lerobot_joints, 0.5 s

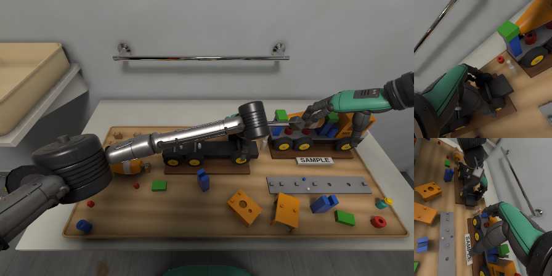R joints 54 87 -50 112 109 -57 -39, 445 -306 941, 1 0 -100, 55 83 1, 96, tips 15 -12 123, 21 106 124, 4 106 125, -13 107 122, -28 104 102. L joints 66 6 -79 88 23 -87 77, 499 -106 837, 0 0 -100, -100 0 0, 96, tips 15 10 124, 21 -104 125, 4 -104 125, -13 -98 122, -28 -99 105. Torso joints 244. Base. Head 0 43. Camera 136 0 1291, 64 0 -77, 0 -100 0
{"right_j1.pos": 54.2, "right_j2.pos": 86.7, "right_j3.pos": -50.2, "right_j4.pos": 112.2, "right_j5.pos": 109.0, "right_j6.pos": -56.8, "right_j7.pos": -39.1, "right_grip.pos": 100, "right_thumb_x.pos": 15.0, "right_thumb_y.pos": -12.0, "right_thumb_z.pos": 123.1, "right_index_x.pos": 21.1, "right_index_y.pos": 105.7, "right_index_z.pos": 124.2, "right_middle_x.pos": 4.0, "right_middle_y.pos": 106.3, "right_middle_z.pos": 125.3, "right_ring_x.pos": -12.5, "right_ring_y.pos": 106.7, "right_ring_z.pos": 121.6, "right_little_x.pos": -28.1, "right_little_y.pos": 104.4, "right_little_z.pos": 102.2, "left_j1.pos": 66.4, "left_j2.pos": 6.1, "left_j3.pos": -79.1, "left_j4.pos": 88.4, "left_j5.pos": 23.2, "left_j6.pos": -87.4, "left_j7.pos": 77.1, "left_grip.pos": 100, "left_thumb_x.pos": 15.2, "left_thumb_y.pos": 9.7, "left_thumb_z.pos": 123.8, "left_index_x.pos": 20.8, "left_index_y.pos": -104.3, "left_index_z.pos": 124.6, "left_middle_x.pos": 4.3, "left_middle_y.pos": -103.9, "left_middle_z.pos": 125.5, "left_ring_x.pos": -13.0, "left_ring_y.pos": -97.8, "left_ring_z.pos": 122.3, "left_little_x.pos": -28.4, "left_little_y.pos": -99.1, "left_little_z.pos": 104.9, "t1.pos": 243.8, "forward.pos": 0.0, "left.pos": 0.0, "turn_left.pos": 0.0, "pan.pos": 0.0, "tilt.pos": 43.0}

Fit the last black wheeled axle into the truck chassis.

{"right_j1.pos": 54.2, "right_j2.pos": 86.7, "right_j3.pos": -50.2, "right_j4.pos": 112.2, "right_j5.pos": 109.0, "right_j6.pos": -56.8, "right_j7.pos": -39.1, "right_grip.pos": 100, "right_thumb_x.pos": 14.9, "right_thumb_y.pos": -12.0, "right_thumb_z.pos": 123.1, "right_index_x.pos": 21.1, "right_index_y.pos": 105.6, "right_index_z.pos": 124.3, "right_middle_x.pos": 3.9, "right_middle_y.pos": 106.3, "right_middle_z.pos": 125.3, "right_ring_x.pos": -12.6, "right_ring_y.pos": 106.7, "right_ring_z.pos": 121.6, "right_little_x.pos": -28.2, "right_little_y.pos": 104.3, "right_little_z.pos": 102.2, "left_j1.pos": 65.5, "left_j2.pos": 6.1, "left_j3.pos": -79.8, "left_j4.pos": 87.4, "left_j5.pos": 22.2, "left_j6.pos": -86.0, "left_j7.pos": 77.4, "left_grip.pos": 87, "left_thumb_x.pos": 16.5, "left_thumb_y.pos": -36.9, "left_thumb_z.pos": 125.8, "left_index_x.pos": 18.7, "left_index_y.pos": -79.3, "left_index_z.pos": 129.6, "left_middle_x.pos": 4.8, "left_middle_y.pos": -90.3, "left_middle_z.pos": 125.8, "left_ring_x.pos": -12.2, "left_ring_y.pos": -94.8, "left_ring_z.pos": 122.8, "left_little_x.pos": -28.3, "left_little_y.pos": -99.0, "left_little_z.pos": 105.0, "t1.pos": 243.8, "forward.pos": 0.0, "left.pos": 0.1, "turn_left.pos": 0.0, "pan.pos": 0.1, "tilt.pos": 43.0}
